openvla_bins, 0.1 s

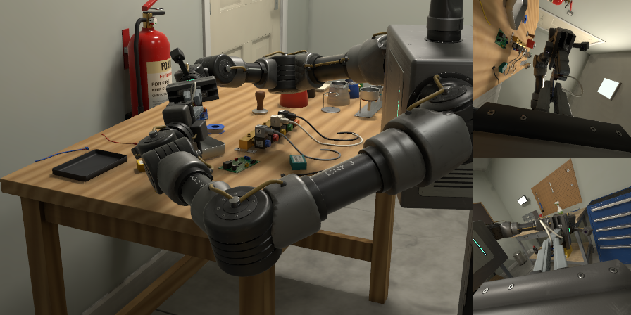R -92 -120 1460, 6 29 -96, -98 18 -1, 7. L -79 -87 1424, 26 -40 88, -17 -91 -37, 9. Base. Camera 634, -1 -94 -35

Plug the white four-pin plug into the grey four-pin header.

128 129 128 128 128 128 0 128 128 128 128 128 128 1 128 128 128
